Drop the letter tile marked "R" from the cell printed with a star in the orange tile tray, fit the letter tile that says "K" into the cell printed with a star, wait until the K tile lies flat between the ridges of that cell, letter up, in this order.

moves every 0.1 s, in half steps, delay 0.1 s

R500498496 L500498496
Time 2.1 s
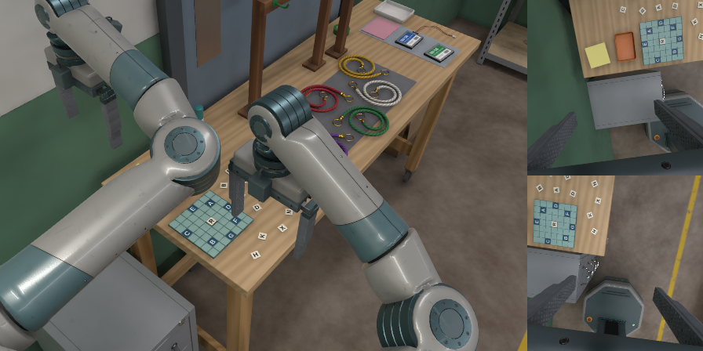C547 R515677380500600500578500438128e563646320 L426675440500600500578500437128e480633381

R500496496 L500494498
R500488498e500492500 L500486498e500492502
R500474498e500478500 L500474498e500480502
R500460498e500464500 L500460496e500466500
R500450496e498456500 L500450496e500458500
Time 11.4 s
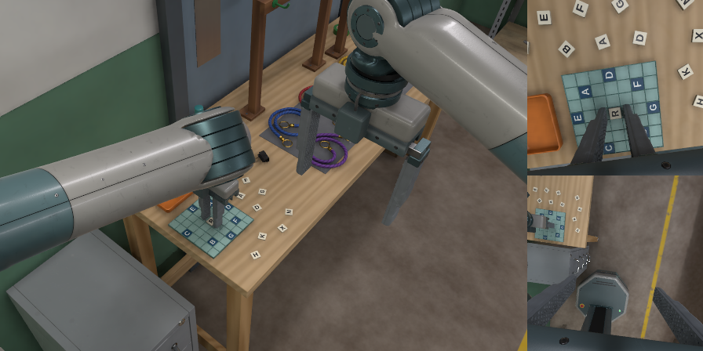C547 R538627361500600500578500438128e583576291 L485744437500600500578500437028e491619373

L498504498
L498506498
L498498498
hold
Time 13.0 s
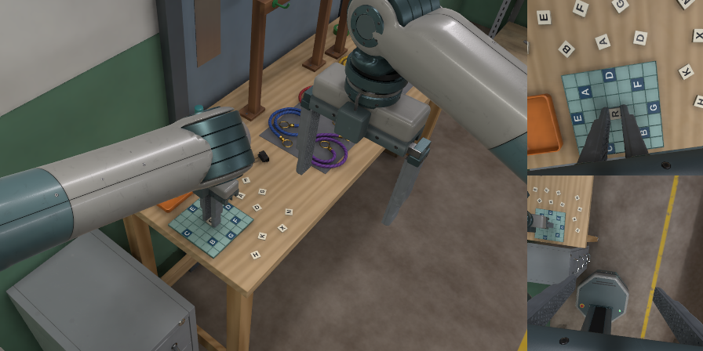C547 R538627361500600500578500438128e583576291 L485744437500600500578500437018e491619373

L492466503
L479462512
L460464526
L440474544
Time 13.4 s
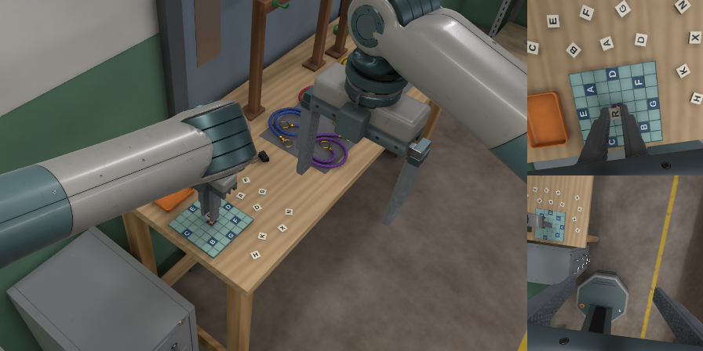C547 R538627361500600500578500438128e583576291 L483738439500600500578500437018e490615374

L425486558
L418496562
L414500565e440514564
L419506558e443522556
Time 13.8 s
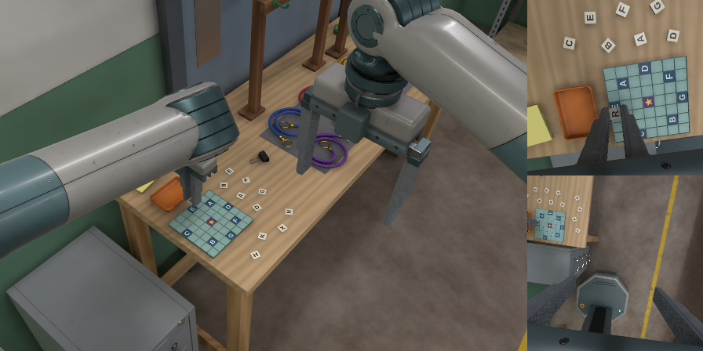C547 R538627361500600500578500438128e583576291 L471737448500600500578500437018e485616381

L431514551e452544543
L451526535e465558528
L470536521
L487532509
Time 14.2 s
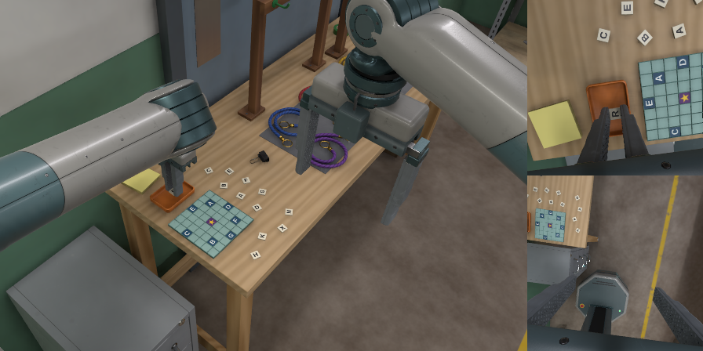C547 R538627361500600500578500438128e583576291 L460740457500600499578500437018e476621389

L494524501
L498512498
hold
hold
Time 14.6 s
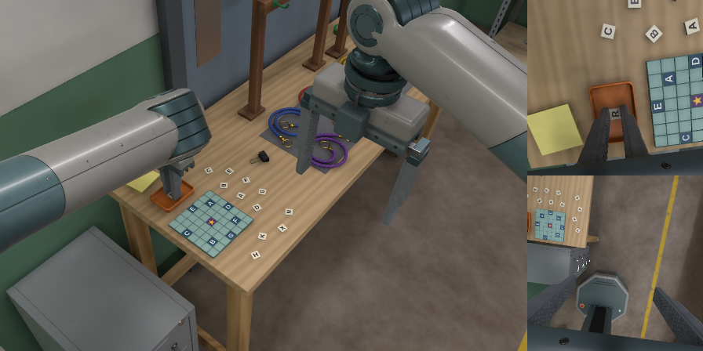C547 R538627361500600500578500438128e583576291 L459744458500600500578500437018e474626391

hold
L500498498500500500514
L500498498500500500509
hold
hold
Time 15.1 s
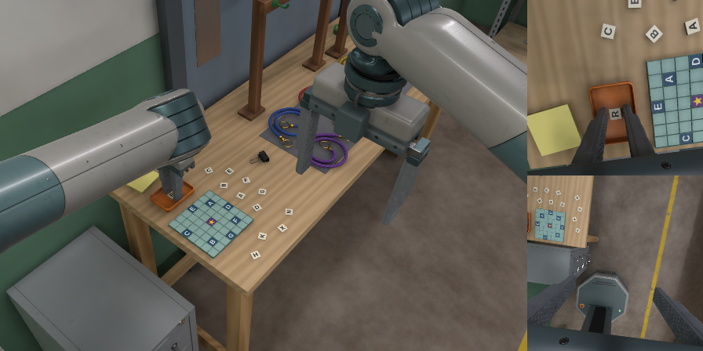C547 R538627361500600500578500438128e583576291 L459745458500600500578500437027e474626391

L498494498
L498486498
L502474496500504500500
L513458491500518500500
L528452483500532500505
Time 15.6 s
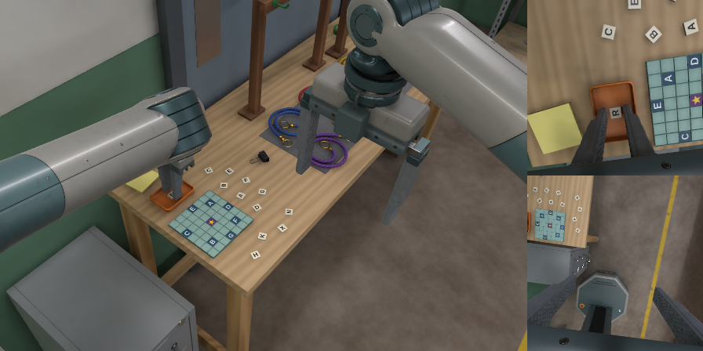C547 R538627361500600500578500438128e583576291 L459742458500600500577500436027e475623390

L555460468500540500500
L578476458500544500500
L593490449500544500500
L597494448500544500500
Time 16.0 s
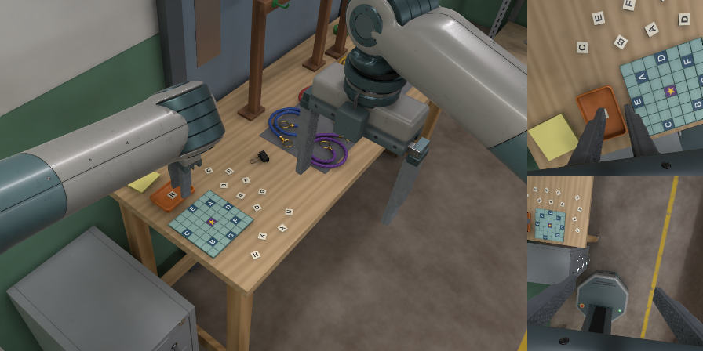C547 R538627361500600500578500438128e583576291 L467736453500600500562500422032e481619385

L599498446500544500500e541498450
L599498448500544500500
L599498448500544500500
L597498448500544500500
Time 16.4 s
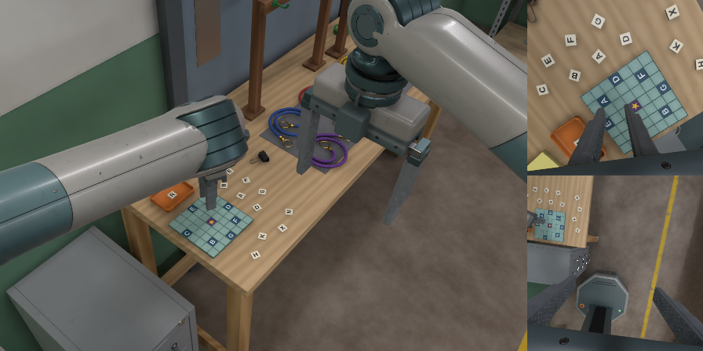C547 R538627361500600500578500438128e583576291 L487736444500600500536500407032e491617373

L597498446500544500500
L595498448500544500500e521500468
L595500448500544500500e512490483
L588504453500544498500e504490498
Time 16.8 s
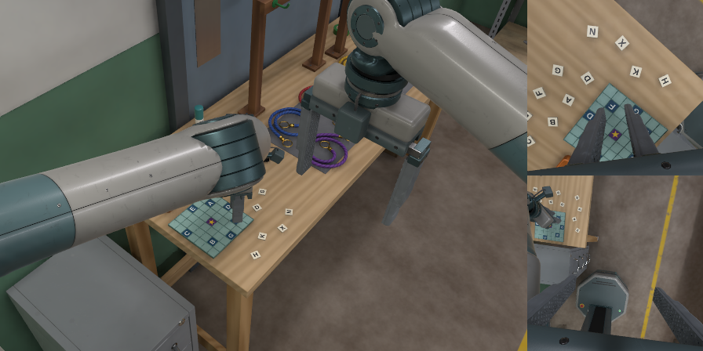C547 R538627361500600500578500438128e583576291 L504736434499600500509500400032e496616366

L571516463500544498500e500508498
L550526475500540498500e496528502
L524530484500530498500e495536509
L509524493500520498500e491528513
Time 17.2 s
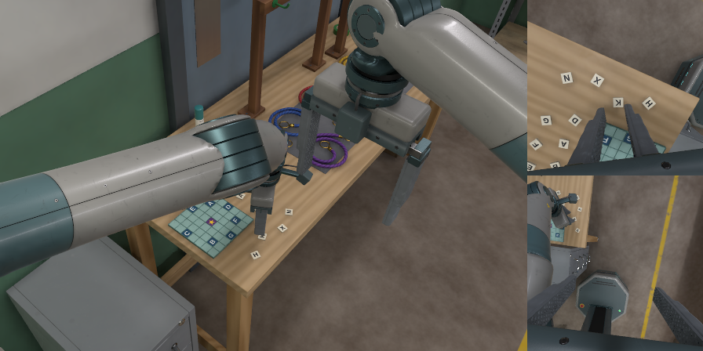C547 R538627361500600500578500438128e583576291 L516739429499600500486500401032e496617365

hold
hold
hold
L498498498500500500500
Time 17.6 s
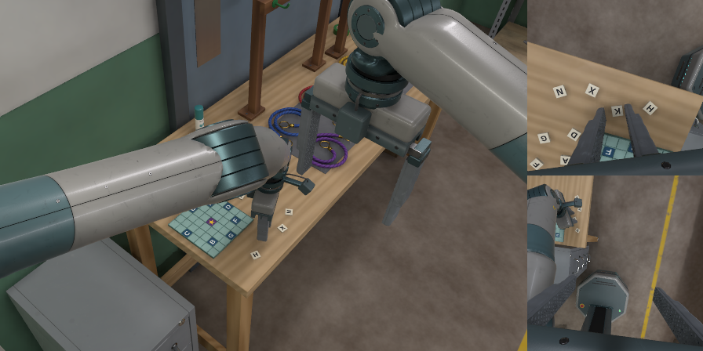C547 R538627361500600500578500438128e583576291 L517742428500600500477500403032e495619366

hold
hold
L496504496500500500496
L493510495500502500500
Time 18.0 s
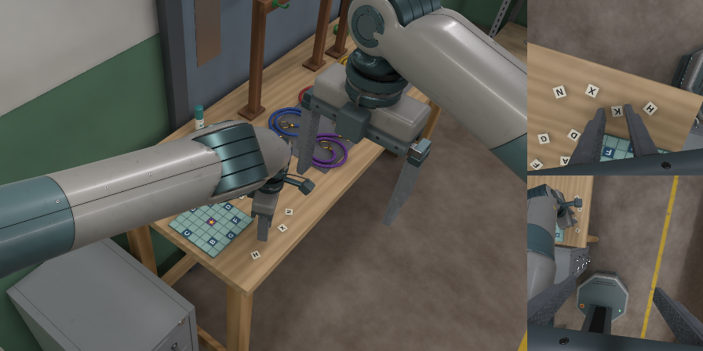C547 R538627361500600500578500438128e583576291 L518742428500600500477500403031e495619366

L493514493
L496512496
L498508498
L498506500
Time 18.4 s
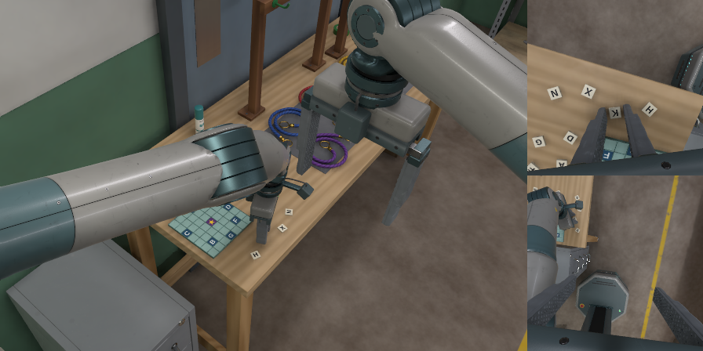C547 R538627361500600500578500438128e583576291 L517745427500600500476500403028e495621366

L496504498
hold
hold
L498498498
hold
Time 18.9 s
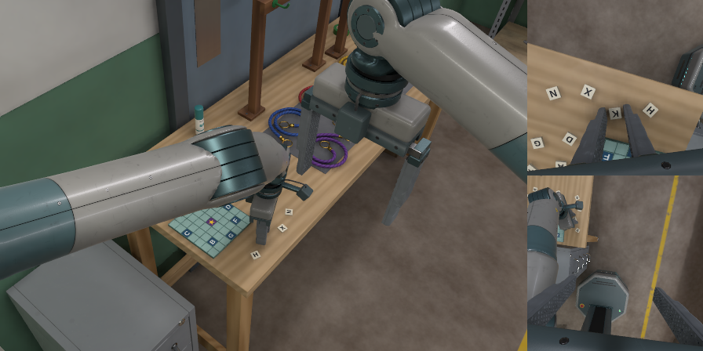C547 R538627361500600500578500438128e583576291 L517746427500600500476500403028e495622366

L498498498500500500482
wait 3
L498496498
L498490498
L496484498
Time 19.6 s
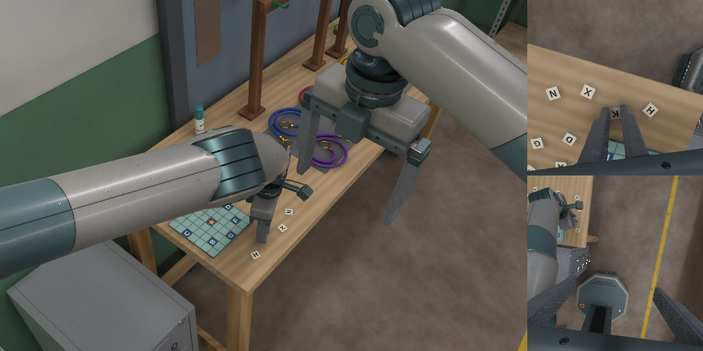C547 R538627361500600500578500438128e583576291 L517746427500600500476500403018e495622366

L488472501500508500500
L476464504500516500500
L453466513500522500500
L428478519500526500500
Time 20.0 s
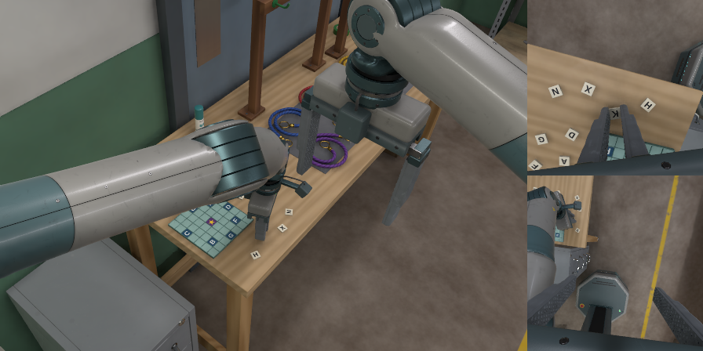C547 R538627361500600500578500438128e583576291 L516742428500600500472500404018e496618366

L404488528498530500500
L391494533498532500500
L393498531498532500500e468492545
L404500528500530500500e475500533
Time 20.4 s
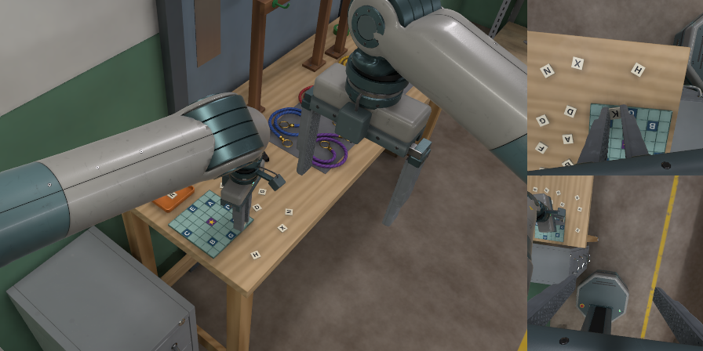C547 R538627361500600500578500438128e583576291 L499739433500600500454500411018e490610374

L426506519500526500500e484516520
L445514513500522500500e486526517
L469518507500516500500e487526515
L484514504502510500500
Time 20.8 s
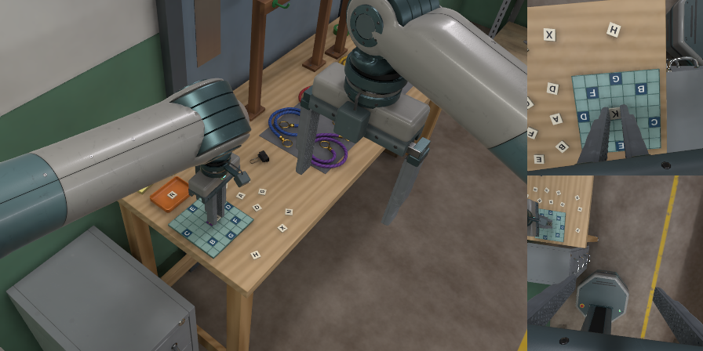C547 R538627361500600500578500438128e583576291 L486741437500600499440499420018e488612378

hold
L498502498
hold
hold
L498498498
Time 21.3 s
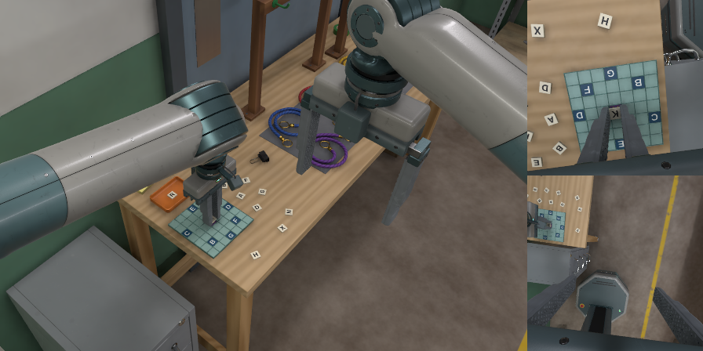C547 R538627361500600500578500438128e583576291 L485743437500600500438500422018e487613378

hold
L498500496500502500500
L497500494
L497502494
L500502496
L500502498
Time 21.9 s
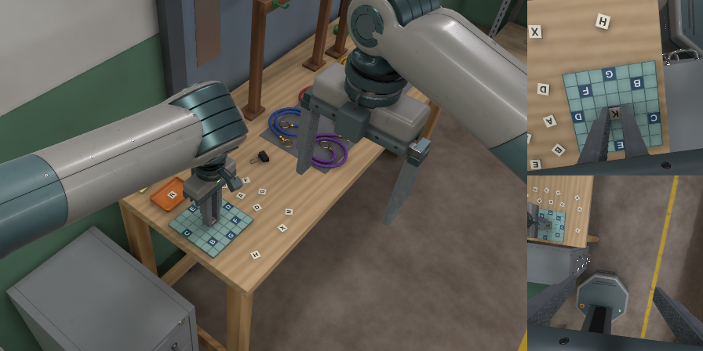C547 R538627361500600500578500438128e583576291 L485743436500600500437500422018e488613378

L498504498
L498504498
L498504498
hold
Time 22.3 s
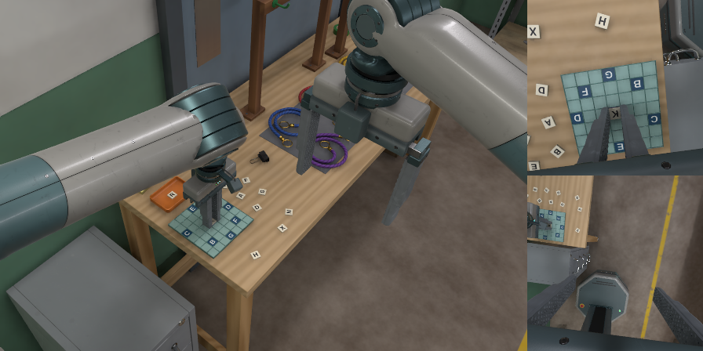C547 R538627361500600500578500438128e583576291 L485744436500600500437500422018e487614378

L498506498e503524494
Le505526491
L498498498e498506502
Le496502504
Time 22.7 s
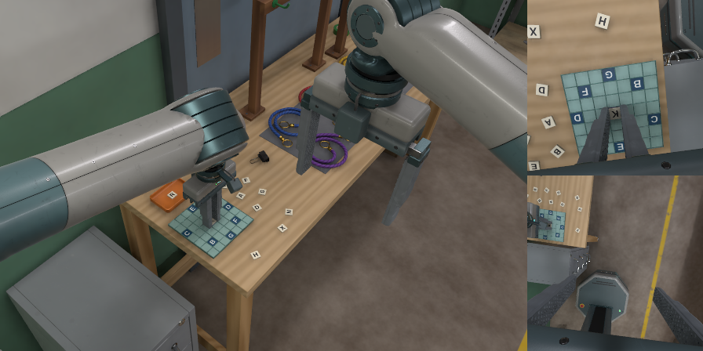C547 R538627361500600500578500438128e583576291 L485744436500600500437500422018e488615377

hold
hold
hold
hold
L498498498500500500515
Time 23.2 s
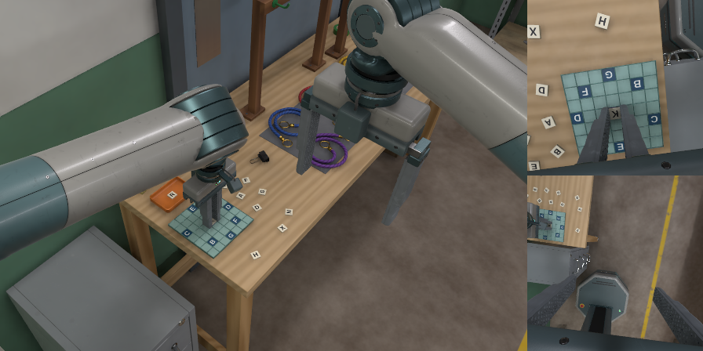C547 R538627361500600500578500438128e583576291 L485744436500600500437500422018e488614378

L498498498500500500510
hold
L500502500
hold
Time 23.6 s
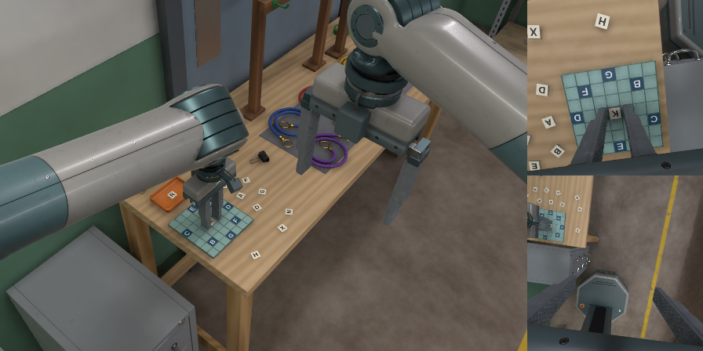C547 R538627361500600500578500438128e583576291 L485744436500600500437500422028e488614378

L500494500
L498490498
L498476498
L498460498
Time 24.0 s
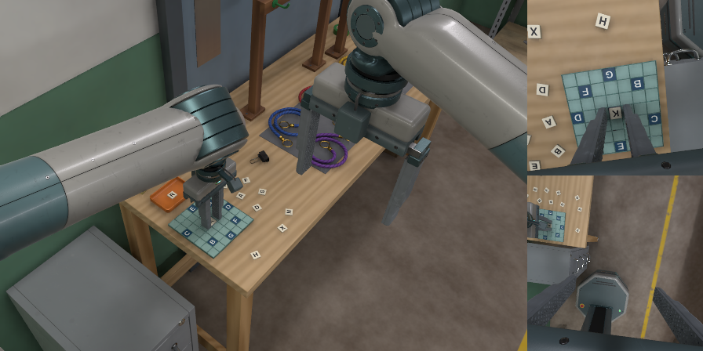C547 R538627361500600500578500438128e583576291 L485743436500600500437500422028e488613377

L498438498
L498422498
L498416498
L500422498
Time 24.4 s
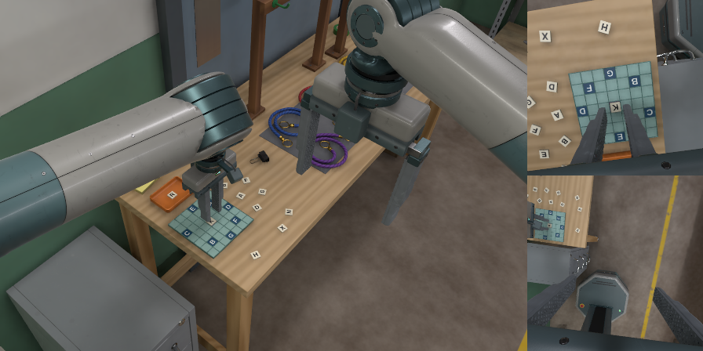C547 R538627361500600500578500438128e583576291 L485733437500600500437500422028e490604375

L500440496
L498456498
L498474498
hold
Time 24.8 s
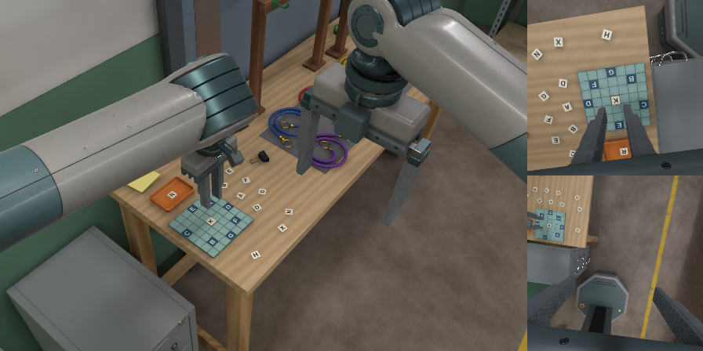C547 R538627361500600500578500438128e583576291 L485723436500600500437500422028e491598373

hold
hold
hold
hold
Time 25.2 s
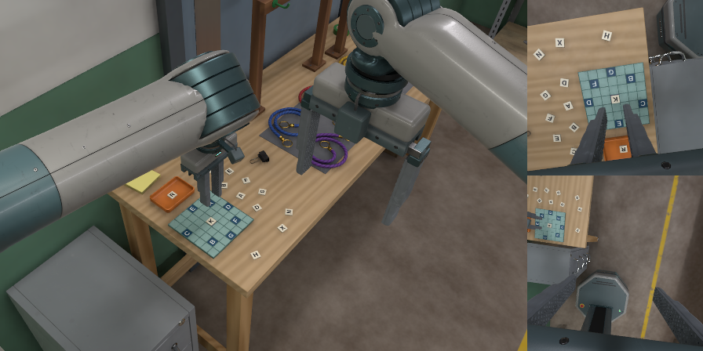C547 R538627361500600500578500438128e583576291 L485722436500600500437500422028e491597372

hold
hold
hold
hold
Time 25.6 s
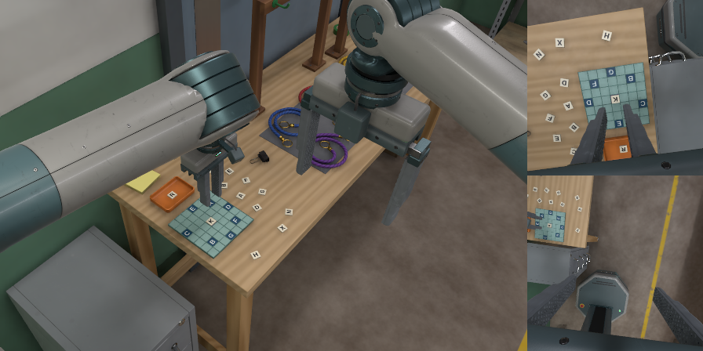C547 R538627361500600500578500438128e583576291 L485722436500600500437500422028e491597372

hold
hold
hold
hold
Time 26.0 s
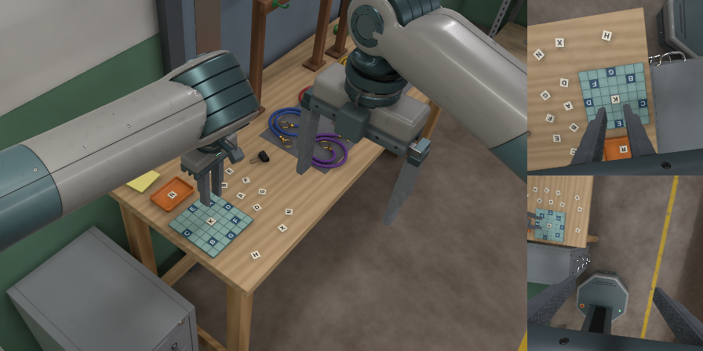C547 R538627361500600500578500438128e583576291 L485722436500600500437500422028e491597373

hold
hold
hold
hold
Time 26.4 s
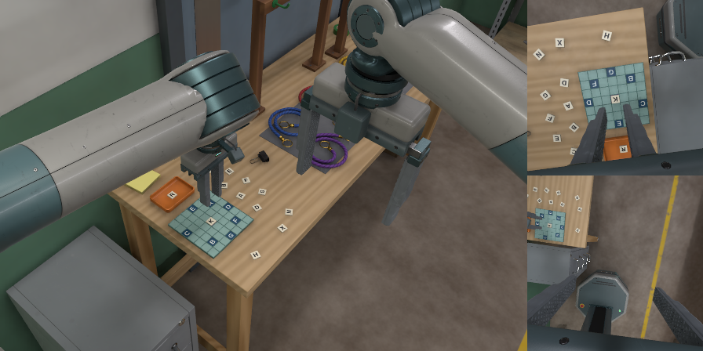C547 R538627361500600500578500438128e583576291 L485722436500600500437500422028e491597373

done
